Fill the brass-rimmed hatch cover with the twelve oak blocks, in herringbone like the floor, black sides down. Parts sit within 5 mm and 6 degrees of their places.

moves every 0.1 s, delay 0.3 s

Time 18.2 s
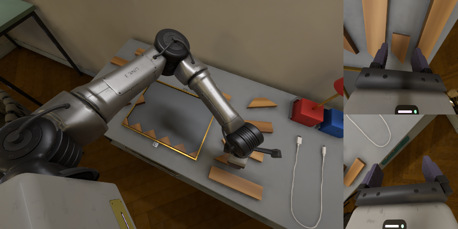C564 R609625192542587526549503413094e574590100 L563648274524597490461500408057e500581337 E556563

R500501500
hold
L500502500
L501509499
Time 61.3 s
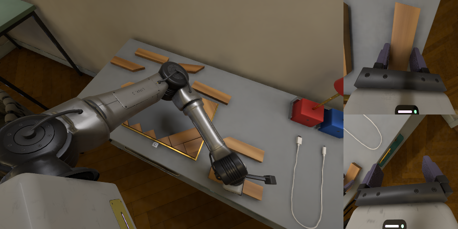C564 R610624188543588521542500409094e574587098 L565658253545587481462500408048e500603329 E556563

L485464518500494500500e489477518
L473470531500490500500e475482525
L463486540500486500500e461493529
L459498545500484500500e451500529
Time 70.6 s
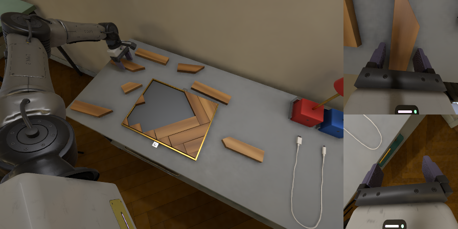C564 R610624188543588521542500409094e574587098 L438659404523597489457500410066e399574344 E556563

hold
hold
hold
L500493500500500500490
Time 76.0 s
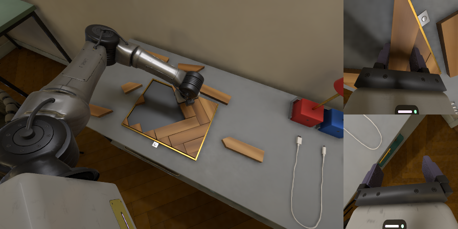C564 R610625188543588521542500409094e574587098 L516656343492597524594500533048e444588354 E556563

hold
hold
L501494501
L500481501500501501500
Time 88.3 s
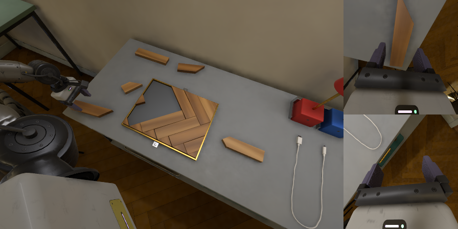C564 R610624188543588521542500409094e574587098 L404647333526596493473500404066e357546287 E556563

L500501500
hold
hold
hold
L502507500
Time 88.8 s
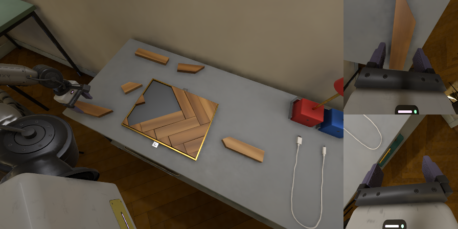C564 R610624188543588521542500409094e574587098 L403651333525597493472500404066e357549290 E556563

L503515500
L504518499e501510510
L503516499e501511508
L502511499
L501506500
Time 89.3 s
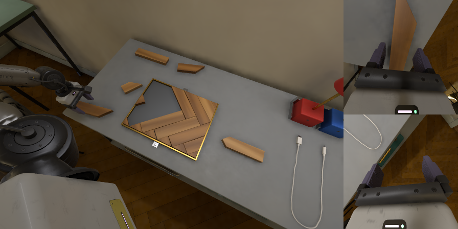C564 R610624188543588521542500409094e574587098 L404654333525597493472500404066e357550292 E556563

hold
L500501500
hold
hold
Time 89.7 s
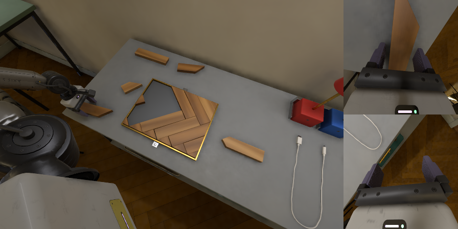C564 R610624188543588521542500409094e574587098 L405658333525597493472500404066e358553295 E556563

hold
L500500500500500500474
hold
hold
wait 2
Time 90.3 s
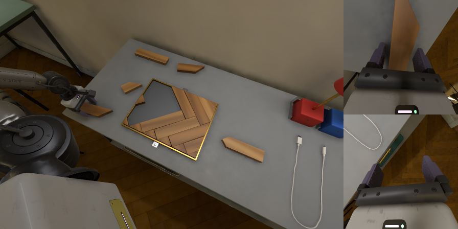C564 R610624188543588521542500409094e574587098 L405659333525597493472500404066e358553295 E556563

hold
L500492500
L500480500
L507469502500495500490
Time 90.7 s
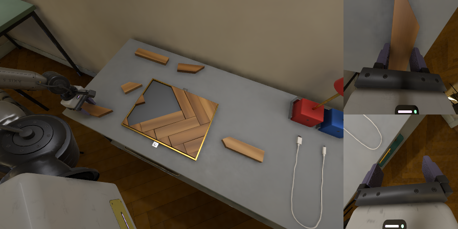C564 R610624188543588521542500409094e574587098 L405659333525597493472500404048e358553295 E556563

L520465505500487500500e502483494
L534471507500479500500e504488503
L543486508500473500500e507497518
L546497509500470500500e507512524
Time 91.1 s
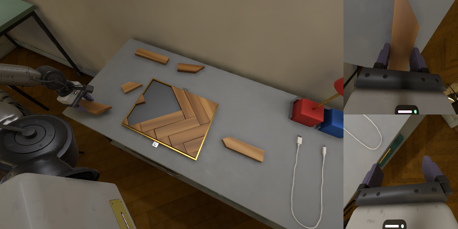C564 R610624188543588521542500409094e574587098 L407650333525597494477500403048e357549292 E556563

L548500510500469500500e506524526
L548500510500468500500e506530527
L548500510500467499500e510531531
L549500511501466499500e518531538
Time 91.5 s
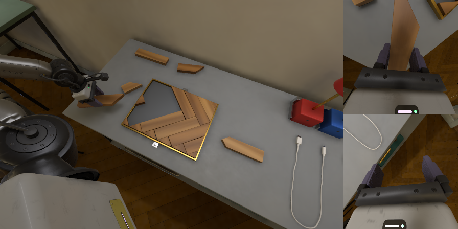C564 R610624188543588521542500409094e574586098 L424644337525597504515500401048e360548297 E556563

L550500511500466500500e525531544
L550499510500466500500
L549500510500467500500
L548500509500467500500
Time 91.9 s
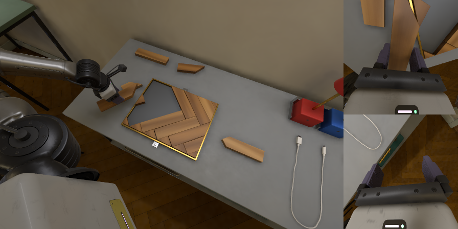C564 R610625188543588521542500409094e574587098 L444645341521597515558501418048e364561311 E556563

L548500509500466500500
L549500509500466500500
L549500509500467499500
L549499509500467499500
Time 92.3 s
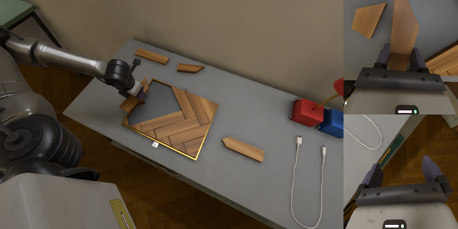C564 R610625188543588521542500409094e574587098 L465645345511597523589500454048e381569331 E556563

L548499509500466500500
L545502508500468500500
L537509506500475500500e551504514
L525515504500483500500e538504508
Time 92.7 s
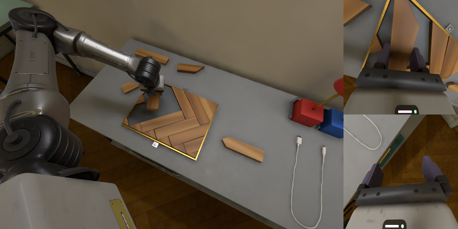C564 R610625188544588521542500409094e574587098 L485645349500597525600500500048e405572347 E556563

L512513502501491500500e521503504
L503509500
L500504500
hold
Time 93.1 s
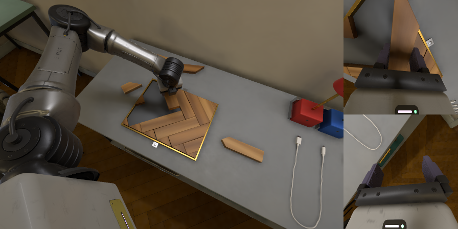C564 R611625188544588521542500409094e574587098 L498649351491597524595501532048e427575354 E556563

hold
hold
hold
L500503500
L500507500499500500500
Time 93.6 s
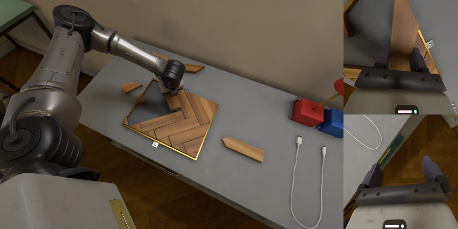C564 R610624188543588521542500409094e574587098 L499651351491596525594500533048e429575354 E556563

L500509500
L500508500
L502505499
L503502498
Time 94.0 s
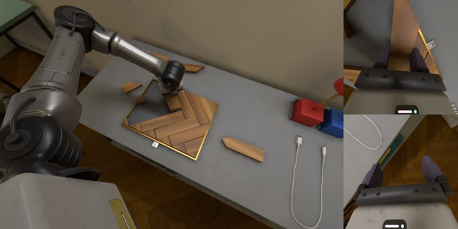C564 R610624188543588521542500409094e574587098 L499652351491597524594500533048e429575354 E556563

L503501499
L502502500
L501503500
L500504500
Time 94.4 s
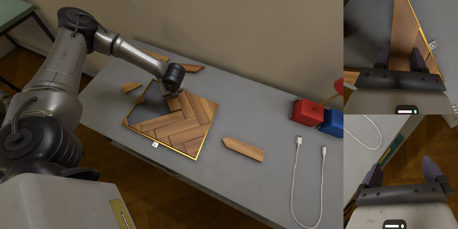C564 R610624188543588521542500409094e574587098 L500654351491597524594501533048e430576355 E556563

L500503500
hold
hold
hold
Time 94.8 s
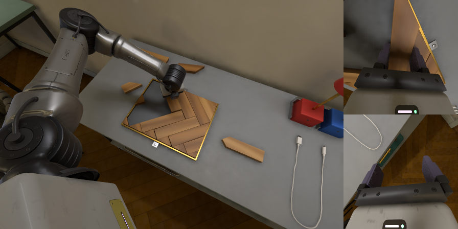C564 R610624188543588521542500409094e574587098 L500656351491597524594501533048e431577355 E556563

hold
L500501500500500500518
hold
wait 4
L500494500
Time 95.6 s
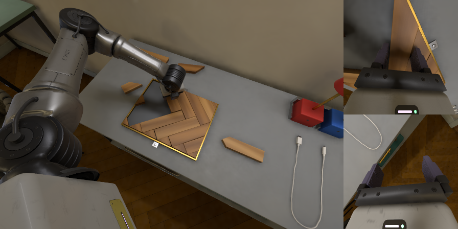C564 R610624188543588521542500409094e574587098 L500656351492597524594500533058e431577355 E556563

L500482500500499500500
L497470509501497500500
L492462522502493501500
L487468537502488501500
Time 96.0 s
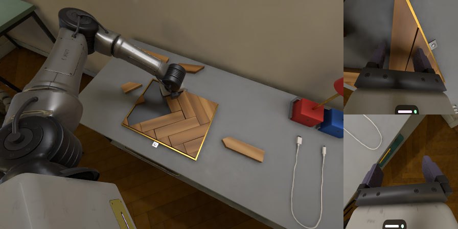C564 R610624188543588521542500409094e574587098 L500654351491597524594500533066e431577355 E556563

L483482549502483501500e486490498
L479494556503481502500
L479498558503480502500
L478499558503480502500
